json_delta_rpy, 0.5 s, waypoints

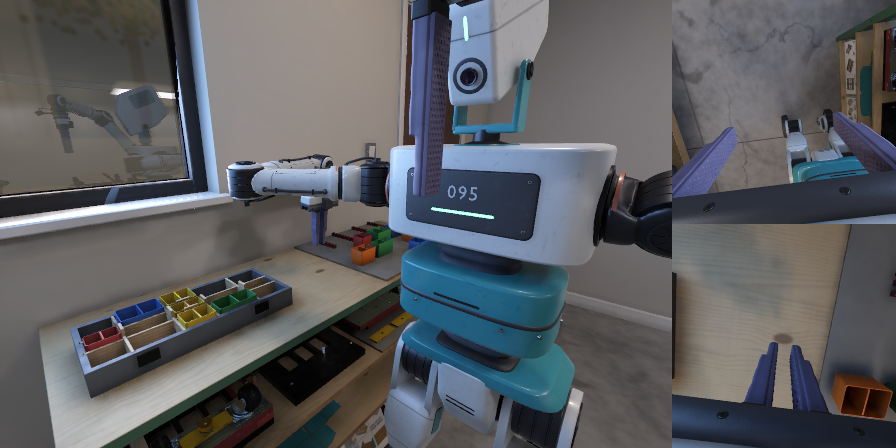R -48 -557 112, 1 -9 -100, -100 1 -1, 17. L 414 150 413, 0 0 -100, 0 -100 0, 128. Base. Camera 633 196 443, -69 -68 -26, -70 72 -2

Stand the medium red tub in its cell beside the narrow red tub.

{"right": {"position": {"x": -192.3, "y": -9.1, "z": -3.6}, "rotation": {"roll": -2.1, "pitch": 0.5, "yaw": -0.2}}, "left": {"position": {"x": -0.1, "y": 0.1, "z": 0.1}, "rotation": {"roll": 0.1, "pitch": 0.0, "yaw": 0.0}}}
